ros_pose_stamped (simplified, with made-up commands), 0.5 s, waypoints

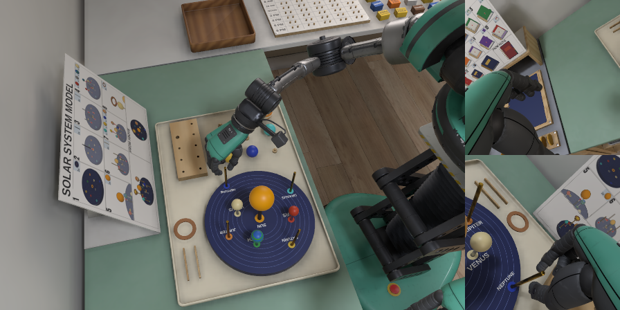R 588 -203 111, 3 1 -100, 99 16 3, 6, tips 15 32 124, 15 62 125, 6 44 73, -10 40 65, -21 39 59. L 404 252 320, 0 -1 -100, -100 -1 0, 96, tips 15 12 123, 21 -106 124, 4 -106 125, -12 -107 122, -28 -104 102. Base. Camera 717 257 911, -17 -52 -84, -94 34 -2
right_pose: {position: {x: 0.5878, y: -0.2034, z: 0.1108}, orientation: {x: 0.648, y: 0.761, z: 0.014, w: 0.007}}
right_gripper: {position: 0.0055}
right_thumb: {thumb_x: 0.0149, thumb_y: 0.0322, thumb_z: 0.1243}
right_index: {index_x: 0.0154, index_y: 0.0620, index_z: 0.1253}
right_middle: {middle_x: 0.0063, middle_y: 0.0435, middle_z: 0.0734}
right_ring: {ring_x: -0.0096, ring_y: 0.0402, ring_z: 0.0652}
right_little: {little_x: -0.0211, little_y: 0.0389, little_z: 0.0590}
left_pose: {position: {x: 0.4037, y: 0.2517, z: 0.3200}, orientation: {x: 0.711, y: -0.703, z: 0.002, w: 0.001}}
left_gripper: {position: 0.0960}
left_thumb: {thumb_x: 0.0151, thumb_y: 0.0120, thumb_z: 0.1231}
left_index: {index_x: 0.0211, index_y: -0.1057, index_z: 0.1242}
left_middle: {middle_x: 0.0040, middle_y: -0.1062, middle_z: 0.1253}
left_ring: {ring_x: -0.0125, ring_y: -0.1069, ring_z: 0.1215}
left_little: {little_x: -0.0281, little_y: -0.1044, little_z: 0.1022}
base: {forward: 0.0000, left: 0.0000, turn_left: 0.000}

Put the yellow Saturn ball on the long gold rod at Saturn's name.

right_pose: {position: {x: 0.5881, y: -0.2034, z: 0.1174}, orientation: {x: 0.649, y: 0.761, z: 0.015, w: 0.007}}
right_gripper: {position: 0.0049}
right_thumb: {thumb_x: 0.0149, thumb_y: 0.0317, thumb_z: 0.1236}
right_index: {index_x: 0.0153, index_y: 0.0617, index_z: 0.1252}
right_middle: {middle_x: 0.0063, middle_y: 0.0435, middle_z: 0.0744}
right_ring: {ring_x: -0.0097, ring_y: 0.0401, ring_z: 0.0656}
right_little: {little_x: -0.0206, little_y: 0.0390, little_z: 0.0591}
left_pose: {position: {x: 0.4039, y: 0.2516, z: 0.3200}, orientation: {x: 0.711, y: -0.703, z: 0.002, w: 0.001}}
